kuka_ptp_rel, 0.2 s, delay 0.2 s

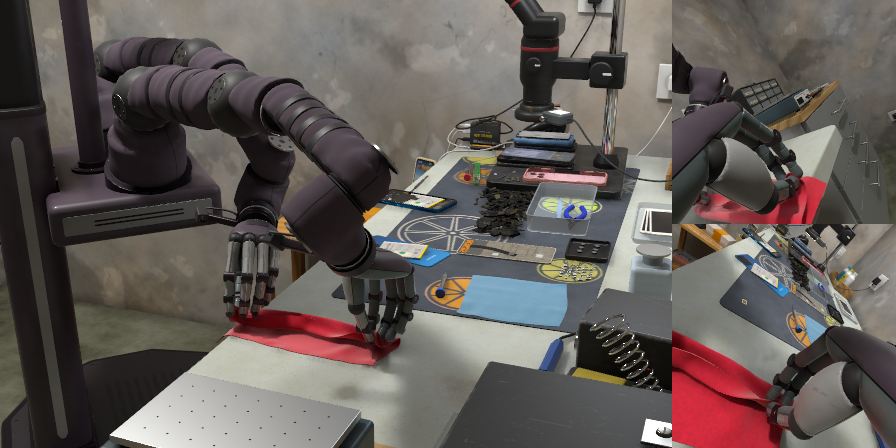R joints 68 58 -41 26 70 103 -120, 251 -796 23, 9 7 -99, 81 58 11, 0, tips 15 34 141, 22 46 142, 4 44 141, -12 42 136, -27 45 121. L joints -68 96 20 39 76 25 -105, 96 -657 27, -31 -55 -77, 17 77 -62, 0, tips 13 -37 140, 22 -45 142, 4 -46 140, -13 -42 136, -27 -45 121. Torso joints 430. Camera -153 -1778 564, 32 88 -34, 94 -35 -3

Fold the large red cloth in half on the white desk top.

R: PTP_REL {A1 -0.21, A2 -0.27, A3 -0.28, A4 0.61, A5 -0.27, A6 -0.70, A7 0.07}
R: SET_thumb({thumb_x -1.0, thumb_y -12.7, thumb_z 5.7})
R: SET_index({index_x 2.0, index_y 10.4, index_z 4.1})
R: SET_middle({middle_x 0.1, middle_y 5.5, middle_z 1.8})
R: SET_ring({ring_x 0.0, ring_y 3.3, ring_z 0.0})
R: SET_little({little_x 0.0, little_y 4.1, little_z 0.0})
